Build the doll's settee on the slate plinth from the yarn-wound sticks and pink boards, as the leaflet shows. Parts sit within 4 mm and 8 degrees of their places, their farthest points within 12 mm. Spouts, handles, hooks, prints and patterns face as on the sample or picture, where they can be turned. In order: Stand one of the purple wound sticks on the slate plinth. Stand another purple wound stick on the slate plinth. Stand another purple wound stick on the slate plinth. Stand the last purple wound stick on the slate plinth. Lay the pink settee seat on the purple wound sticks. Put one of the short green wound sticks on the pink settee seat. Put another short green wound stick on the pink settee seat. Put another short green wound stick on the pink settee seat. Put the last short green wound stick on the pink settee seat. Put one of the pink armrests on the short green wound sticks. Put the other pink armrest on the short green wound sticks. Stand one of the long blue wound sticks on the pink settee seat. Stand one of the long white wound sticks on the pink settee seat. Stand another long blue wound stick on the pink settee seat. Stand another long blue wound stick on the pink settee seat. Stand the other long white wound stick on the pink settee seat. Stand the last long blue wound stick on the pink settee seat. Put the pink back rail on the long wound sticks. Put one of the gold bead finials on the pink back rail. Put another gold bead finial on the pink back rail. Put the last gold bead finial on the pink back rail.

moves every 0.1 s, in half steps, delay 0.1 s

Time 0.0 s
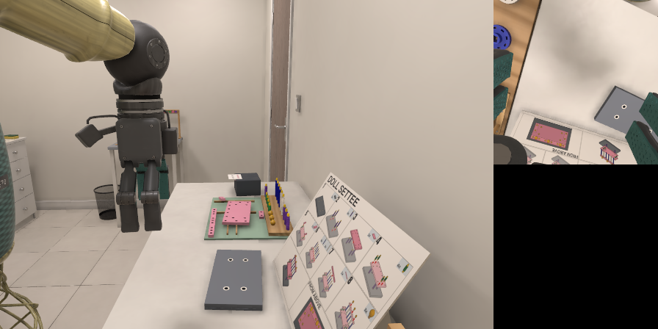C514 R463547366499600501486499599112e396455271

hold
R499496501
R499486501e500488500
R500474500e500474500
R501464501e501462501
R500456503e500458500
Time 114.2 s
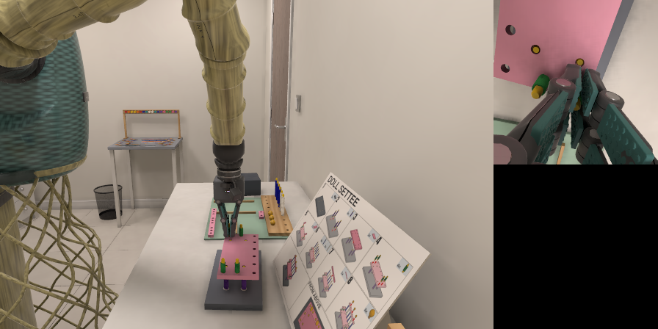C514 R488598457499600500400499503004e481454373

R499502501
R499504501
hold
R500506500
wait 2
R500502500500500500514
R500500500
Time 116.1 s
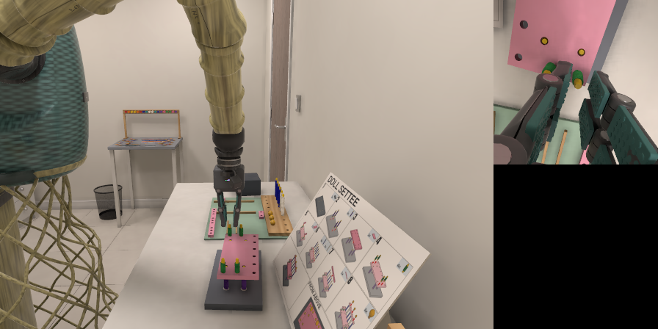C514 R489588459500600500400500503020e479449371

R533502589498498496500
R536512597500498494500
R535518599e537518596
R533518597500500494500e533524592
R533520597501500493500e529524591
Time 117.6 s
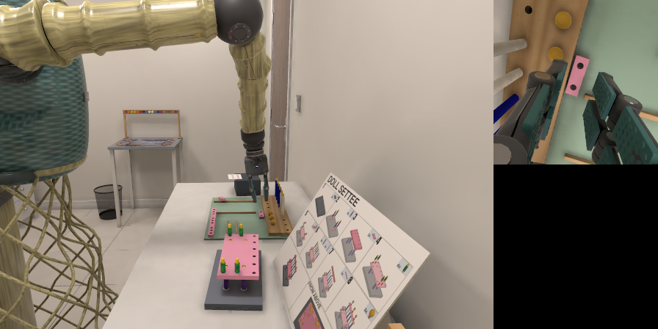C514 R512600530512599500401512500029e494465438

hold
R500500500
hold
R500502500500500500471
R499506499499500504500
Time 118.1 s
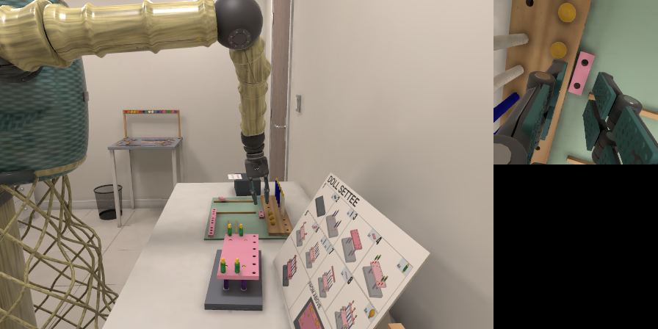C514 R513602532513599500401513500029e494466440

R496512499501500511500
R496526499501500517500
R496540499501498520500
R496544499501498514500e503550497
R500538500500500506500e501540501
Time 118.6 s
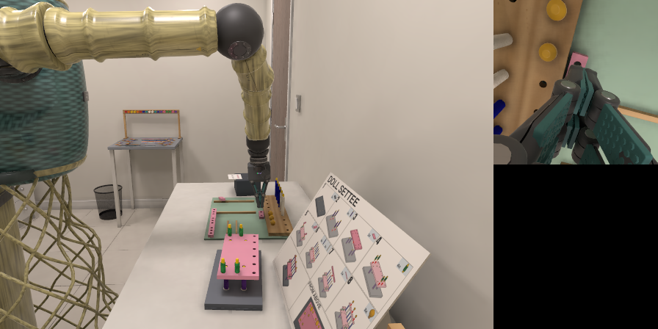C514 R512607531501600501400501500000e495474438

R499528501e500524506
R499518501e500516506
R494512497
R493502496
R491504495
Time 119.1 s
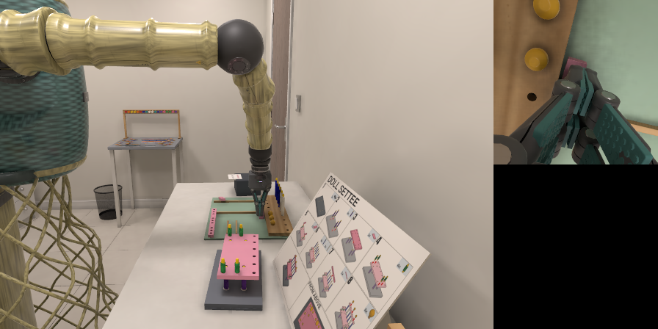C514 R512614531499600501400499500000e495480439

R488504495
R488504495
R490502493
R490504493
R488504495
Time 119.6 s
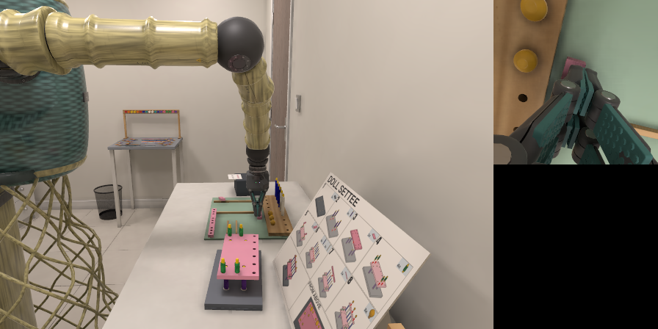C514 R509614530499600501400499500000e495479438

R488502495
R488504495
R491502495
R488502495
R490502496
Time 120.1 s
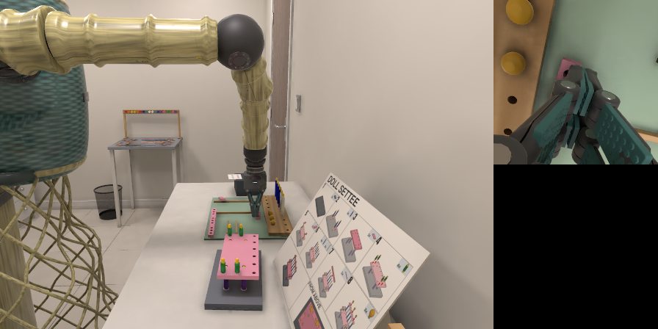C514 R507614529499600501400499499000e495478438

R491504495
R496504496
R497502497
R500494497
R501486499500500500529e501498490
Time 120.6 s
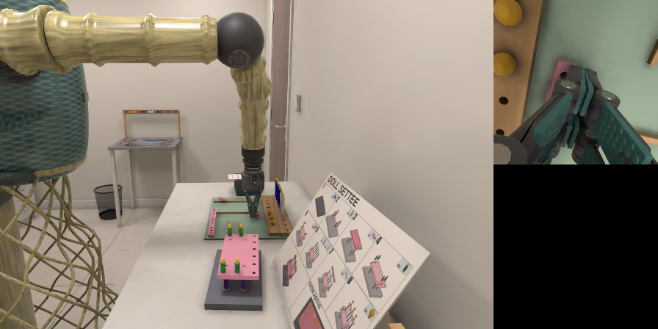C514 R505614528499600501400499500000e495477437

R510482501e500492492
R514484502e500492497
R510490501e500496497
Re500496500
hold
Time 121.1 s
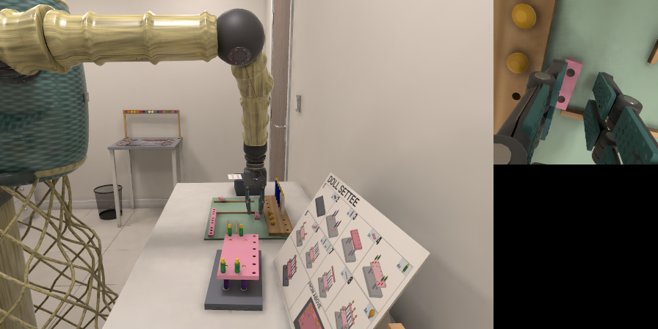C514 R508610528499600501400499500029e495475436

hold
hold
hold
R509508505500504500471
R516514509500508500500
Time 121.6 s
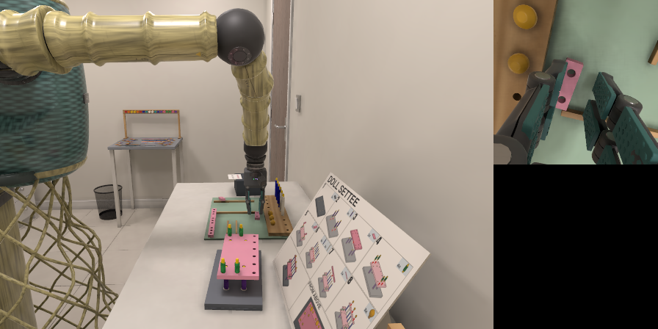C514 R508610528499600501400499500029e495475436

R512518508
R503516503
R496510499
R491502498e503502494
R488502495e500502494
